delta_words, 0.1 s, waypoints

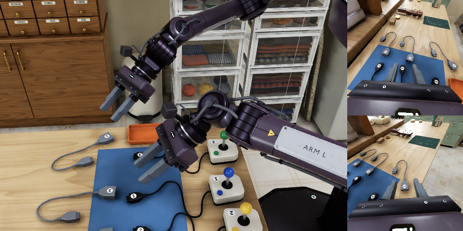R -167 564 722, -64 57 -51, -62 0 79, 46. L -68 563 514, -75 63 -22, -28 0 96, 38. Camera 648, 0 62 78, 100 0 0

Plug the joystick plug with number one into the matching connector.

R down 23 tipaway 0 L down 23 away 1
